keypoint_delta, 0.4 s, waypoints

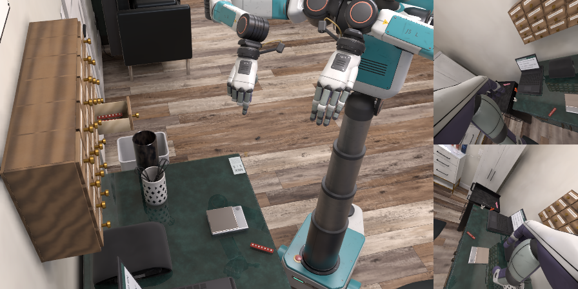R 88 776 1041, 0 100 1, -27 1 -96, 25, tips 15 16 122, 15 74 123, 7 37 87, -9 31 79, -19 32 71. L 261 641 857, 0 100 0, 53 0 85, 93, tips 15 10 122, 21 -103 119, 4 -105 123, -13 -106 119, -28 -101 98. Camera 1178, 0 67 75, 100 0 0

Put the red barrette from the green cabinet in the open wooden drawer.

R518590438476500484492500524t501517496i502479496m500499496r500499496l501500497 L500500500
